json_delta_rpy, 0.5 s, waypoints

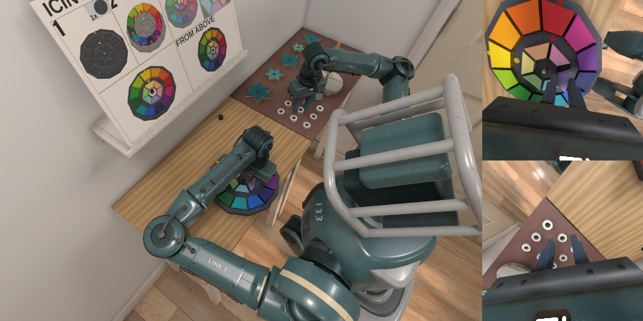R 352 -321 97, 1 0 -100, 52 85 1, 31. L 329 -6 54, 0 -1 -100, -100 -4 0, 21. Base. Camera 123 359 819, 31 -45 -84, -80 -59 2

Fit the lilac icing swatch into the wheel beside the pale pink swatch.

{"right": {"position": {"x": 0.1, "y": -0.1, "z": -0.2}}, "left": {"position": {"x": 4.2, "y": -4.8, "z": -3.0}, "rotation": {"roll": 0.0, "pitch": 0.0, "yaw": -4.0}, "grip": 0.16}}
